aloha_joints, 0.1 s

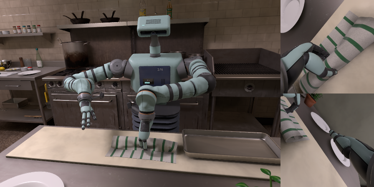R joints 40 73 -28 121 70 -64 55, 525 -253 95, 24 9 -97, 91 32 26, 25, tips 47 87 62, 23 120 81, 4 129 86. L joints 91 26 -73 70 110 -101 93, 535 -6 39, -48 1 -88, -88 1 48, 33, tips 12 -14 105, 18 -60 106, 4 -60 105. Torso joints 243. Base. Camera 1187 98 477, -93 -17 -32, -16 99 -4
[1.586, 0.449, -1.272, 1.222, 1.924, -1.763, 1.628, 0.41, 0.012, -0.014, 0.105, 0.018, -0.060, 0.106, 0.004, -0.060, 0.105, 0.696, 1.282, -0.486, 2.105, 1.220, -1.121, 0.959, 0.31, 0.047, 0.087, 0.062, 0.023, 0.120, 0.081, 0.004, 0.129, 0.086, 0.243, 0.000, 0.000, 0.000]

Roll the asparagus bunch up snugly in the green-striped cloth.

[1.587, 0.443, -1.270, 1.202, 1.863, -1.730, 1.606, 0.23, 0.015, -0.040, 0.098, 0.017, -0.043, 0.101, 0.003, -0.052, 0.103, 0.696, 1.282, -0.486, 2.107, 1.220, -1.121, 0.960, 0.31, 0.046, 0.087, 0.063, 0.023, 0.120, 0.082, 0.004, 0.129, 0.086, 0.243, 0.000, 0.000, 0.000]
